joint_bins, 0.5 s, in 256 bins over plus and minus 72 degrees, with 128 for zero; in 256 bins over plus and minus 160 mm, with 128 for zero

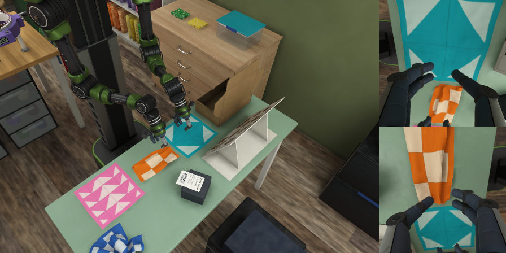R joints -21 2 99 -15 -64 -156, 518 -78 94, 0 0 -100, -100 0 0, 33, tips 0 -25 145, 12 24 147, -12 24 147. L joints -21 1 100 -15 -63 -157, 518 84 96, 0 0 -100, 100 0 0, 32, tips 0 25 146, 12 -24 147, -12 -24 147. Torso joints 723. Base. Camera 1192 -557 1204, -45 46 -77, 70 72 2

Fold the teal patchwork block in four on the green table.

129 128 128 129 128 128 67 128 128 128 128 128 128 128 128 128 127 128 128 127 128 128 65 128 128 128 128 128 128 128 128 128 128 128 215 128
